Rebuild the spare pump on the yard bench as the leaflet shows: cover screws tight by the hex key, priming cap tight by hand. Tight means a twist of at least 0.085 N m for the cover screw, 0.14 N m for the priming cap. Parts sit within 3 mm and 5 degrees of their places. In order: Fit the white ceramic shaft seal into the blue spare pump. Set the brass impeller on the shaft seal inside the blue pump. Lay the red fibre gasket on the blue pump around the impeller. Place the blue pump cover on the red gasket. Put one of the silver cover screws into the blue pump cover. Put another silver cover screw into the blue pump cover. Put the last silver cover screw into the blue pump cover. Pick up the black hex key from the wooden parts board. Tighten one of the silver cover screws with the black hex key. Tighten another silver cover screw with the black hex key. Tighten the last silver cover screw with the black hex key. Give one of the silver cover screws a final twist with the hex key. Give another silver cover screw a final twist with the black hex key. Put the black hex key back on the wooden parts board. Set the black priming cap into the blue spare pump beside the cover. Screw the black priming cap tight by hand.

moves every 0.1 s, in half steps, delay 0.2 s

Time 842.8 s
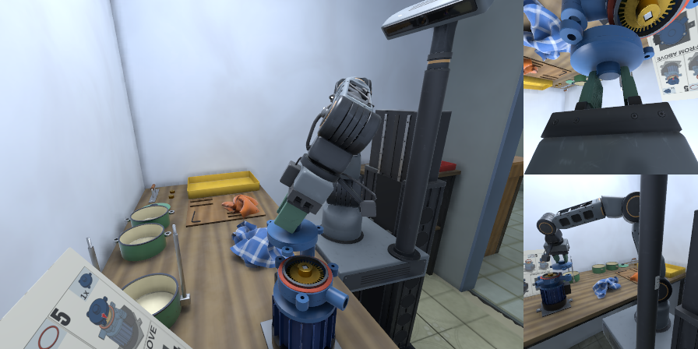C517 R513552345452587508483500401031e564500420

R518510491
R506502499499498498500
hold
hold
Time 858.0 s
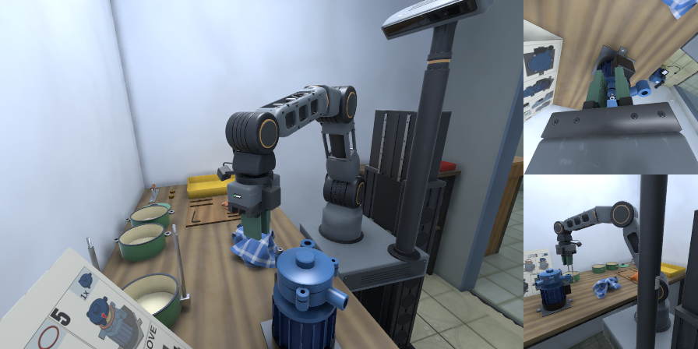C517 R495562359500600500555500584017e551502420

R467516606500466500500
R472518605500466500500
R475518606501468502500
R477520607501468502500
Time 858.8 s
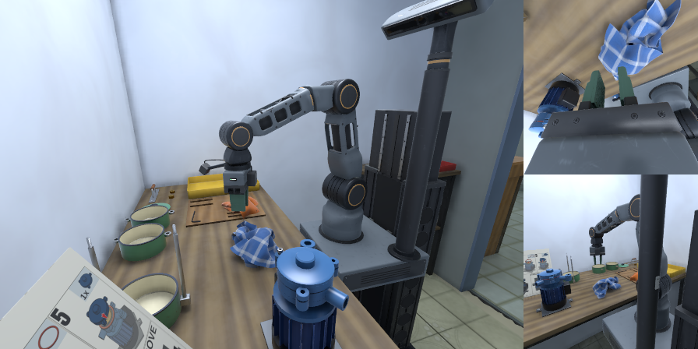C517 R484570404500600499509501600024e558498436

R485526607500468500500
R485526607502468499500
R486528606503468501500
R489532607501466502500
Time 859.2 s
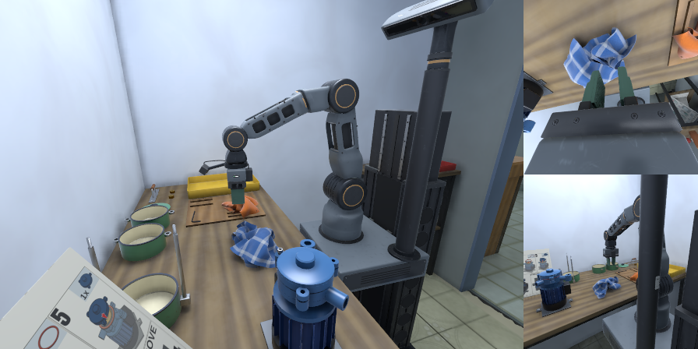C517 R480576427500600499484501599024e559498440

R491532606500468500500
R492534607502468499500
R495538605503468501500
R499540603501466502500
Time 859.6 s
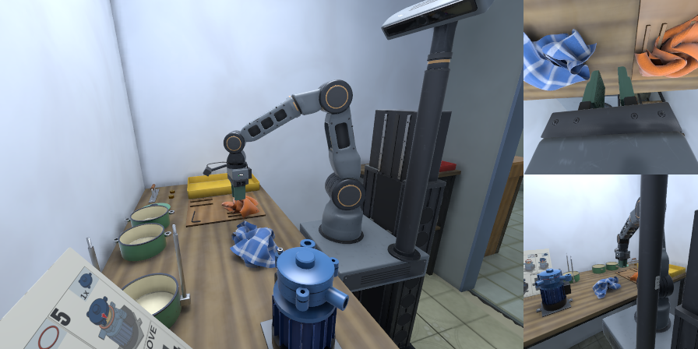C517 R479582450500600499461501592024e555498443

R504544600500466500500
R510548594502468499500
R516550581503472501500
R521546555501478502500
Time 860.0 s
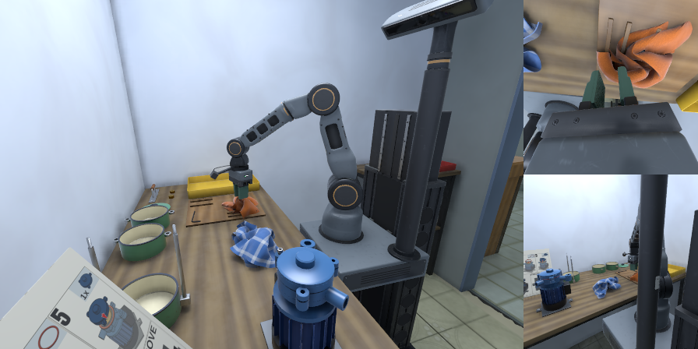C517 R480593473500600499437501578024e549500449

R521540532501484502500
R511524514
R503508505502498499500
hold
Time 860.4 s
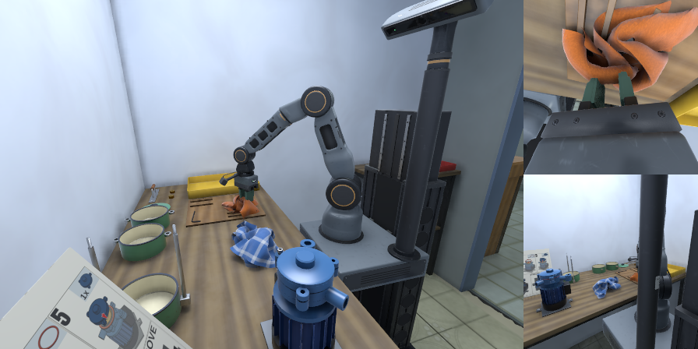C517 R484600479499600500430500572024e547501452

hold
hold
R500510500
R501520502
R501522502
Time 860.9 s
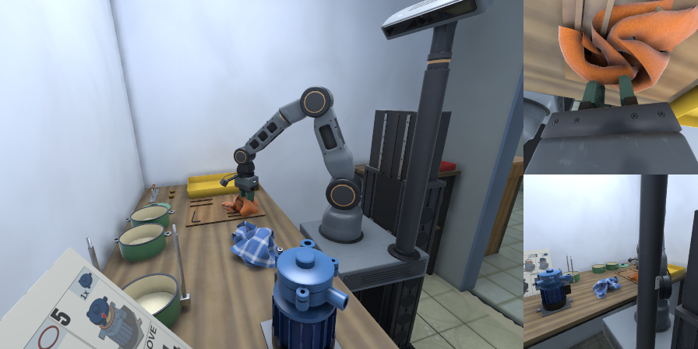C517 R484601479500600500430500572024e546501453

R501516502
hold
R500504500
R500502500500500500495
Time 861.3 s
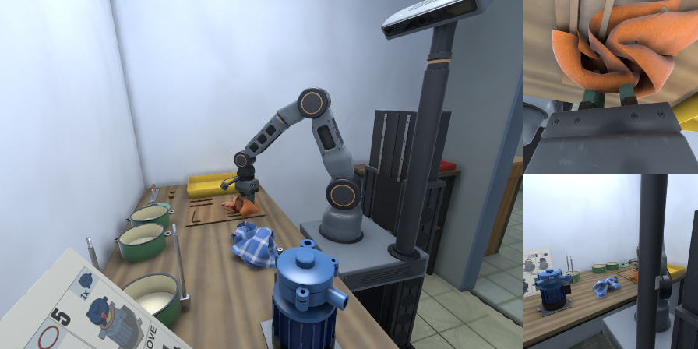C517 R484604480500600500430500572024e545502453

hold
R500500500500500500495
R500498500500500500495
R500500500500500500495
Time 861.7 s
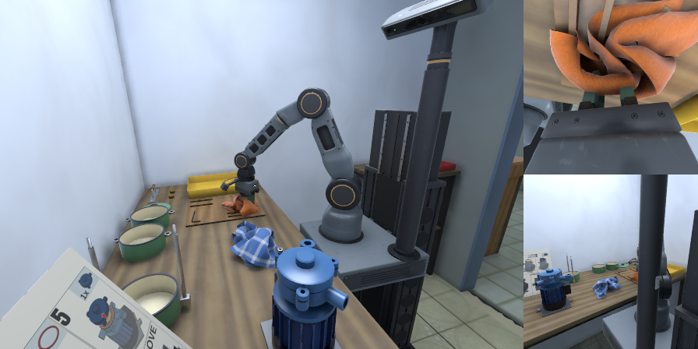C517 R484604480500600500430500572019e545502454

R500500500
R500500500500500500495
R500500500500500500495
hold
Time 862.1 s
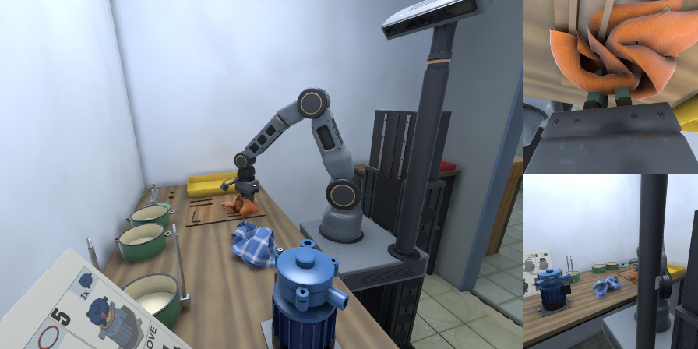C517 R484604480500600500430500572014e545502453

R500500500500500500497
hold
hold
R500496500
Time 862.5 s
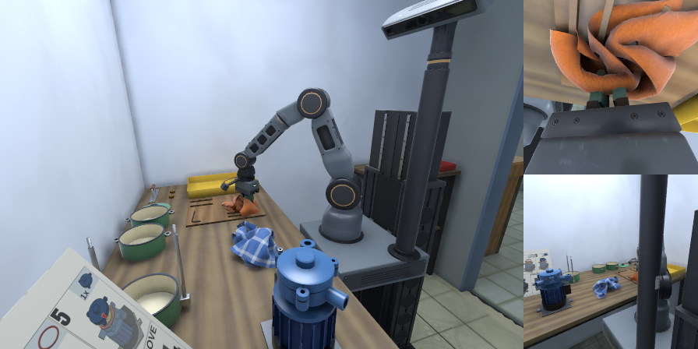C517 R484604480500600500430500572009e545502453

R500482500
R499464498
R495454491500498500500
R490454480500496500500
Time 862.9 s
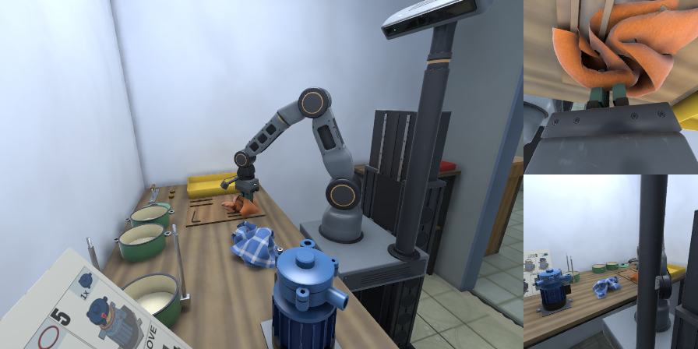C517 R484600480500600500430500572009e547501453

R488448461500494500500
R490442441500492500500
R494440420500492500500
R500444409500492500500
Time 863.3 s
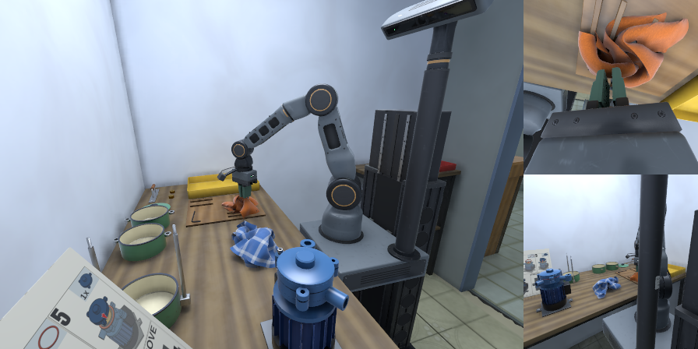C517 R482589471500600500427500568009e552499448

R503450403500490500500
R506456401497490499500
R508460400497490499500
R511462398500490500500
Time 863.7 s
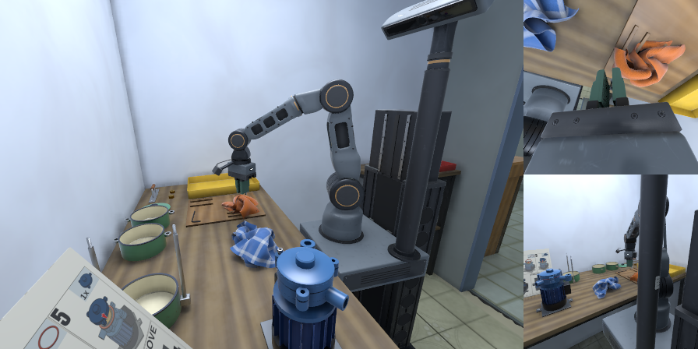C517 R482578451500600500423500563009e560497443

R513466397500490500500
R513468397497490499500
R515470396497490499500
R515472396500490500500
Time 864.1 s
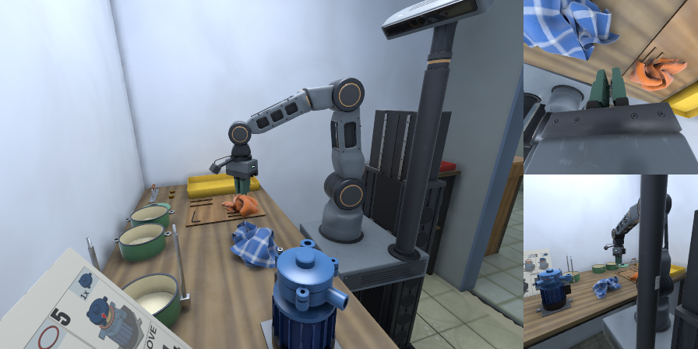C517 R485570429500600500418500557009e565497441

R516474395500490500500
R516476395497492499500
R518476394497492499500
R519478395499490498500
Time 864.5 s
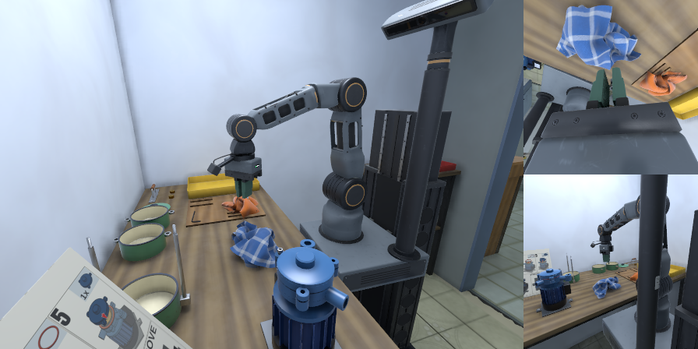C517 R488564407499600500414499552009e564497439

R518480394500490500500
R520482393500490500500
R522482392497490499500
R521484394497490499500
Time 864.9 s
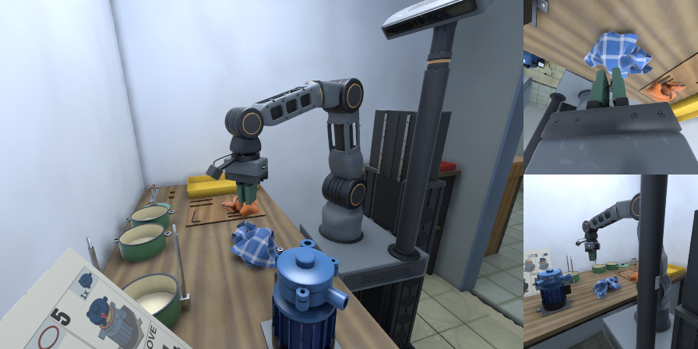C517 R492559384500600501411499545009e559498433

R522486396499490498500
R523488393500490500500
R525490394498490501500
R527490393498490501500
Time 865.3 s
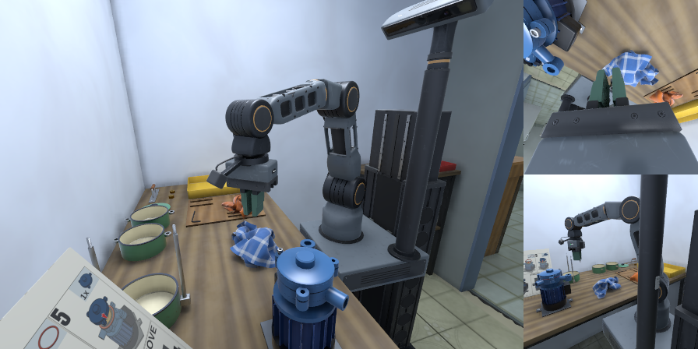C517 R497555358500600501407499538009e554501423

R528492395499490498500
R530496394499490498500
R531500395498490501500
R535504398498492501500
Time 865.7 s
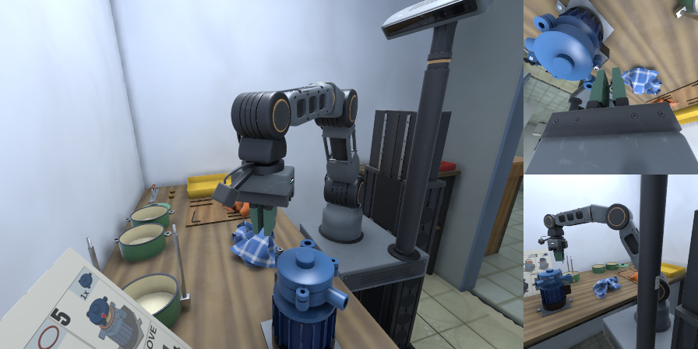C517 R503554339500600500405500532009e549508408

R537514410500492500500
R538522426499492498500
R533528454497494499500
R524530481498496501500
